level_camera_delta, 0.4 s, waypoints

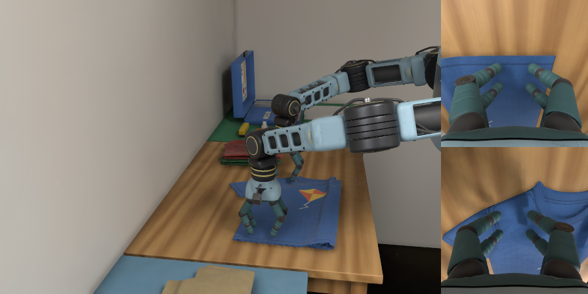R 185 594 1448, 0 100 0, 96 0 -28, 40, tips 18 -28 131, 19 28 131, -19 28 131, -19 -28 131. L 91 594 1110, 0 100 0, -96 0 27, 40, tips 19 28 131, 19 -28 131, -19 -28 131, -19 28 131. Base. Camera 624, -1 33 95, 100 3 0

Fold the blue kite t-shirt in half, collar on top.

R499507499500500500499t500500500i500500500m500500501r500500500 L499506500500500500501t500500500i500499500m500500500r500499500 B500500500
